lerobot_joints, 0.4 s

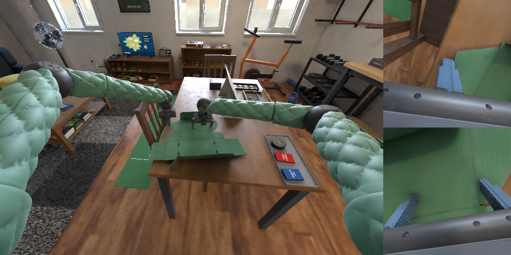R joints 79 30 -95 90 -112 72 -119, 876 -72 17, 24 1 -97, 6 -100 0, 110. L joints 98 26 -125 78 105 -61 50, 910 156 12, 0 0 -100, 7 -100 0, 0. Torso joints 618. Base. Head 0 40. Camera 148 0 636, 76 0 -65, 0 -100 0
{"right_j1.pos": 79.0, "right_j2.pos": 30.4, "right_j3.pos": -94.9, "right_j4.pos": 89.9, "right_j5.pos": -112.4, "right_j6.pos": 72.2, "right_j7.pos": -119.4, "right_grip.pos": 100, "left_j1.pos": 97.5, "left_j2.pos": 25.7, "left_j3.pos": -125.0, "left_j4.pos": 77.7, "left_j5.pos": 104.7, "left_j6.pos": -60.7, "left_j7.pos": 50.1, "left_grip.pos": 0, "t1.pos": 618.3, "forward.pos": 0.0, "left.pos": 0.0, "turn_left.pos": 0.0, "pan.pos": -0.1, "tilt.pos": 40.1}

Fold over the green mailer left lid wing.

{"right_j1.pos": 78.7, "right_j2.pos": 30.2, "right_j3.pos": -95.0, "right_j4.pos": 89.6, "right_j5.pos": -112.8, "right_j6.pos": 72.0, "right_j7.pos": -118.8, "right_grip.pos": 100, "left_j1.pos": 97.3, "left_j2.pos": 26.4, "left_j3.pos": -123.8, "left_j4.pos": 78.2, "left_j5.pos": 105.1, "left_j6.pos": -59.7, "left_j7.pos": 50.0, "left_grip.pos": 0, "t1.pos": 617.5, "forward.pos": 0.0, "left.pos": 0.0, "turn_left.pos": 0.0, "pan.pos": -0.1, "tilt.pos": 40.1}
